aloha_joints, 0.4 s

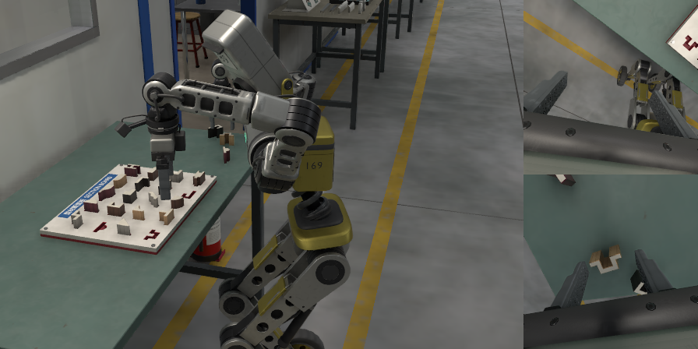R joints 95 125 -82 121 94 -102 -77, 173 -515 79, 0 0 -100, 96 -28 0, 63. L joints 12 133 7 102 136 -99 14, 303 385 294, 0 0 -100, 0 -100 0, 110. Torso joints 283. Base. Camera 185 1669 907, -6 -90 -42, -100 7 -1
[0.216, 2.324, 0.127, 1.773, 2.381, -1.733, 0.238, 1.00, 1.662, 2.188, -1.426, 2.120, 1.638, -1.787, -1.350, 0.57, 0.283, 0.000, 0.000, 0.000]

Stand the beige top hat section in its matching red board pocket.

[0.218, 2.319, 0.122, 1.784, 2.377, -1.725, 0.242, 1.00, 1.586, 2.249, -1.437, 2.112, 1.638, -1.701, -1.530, 0.57, 0.286, 0.000, 0.000, 0.000]
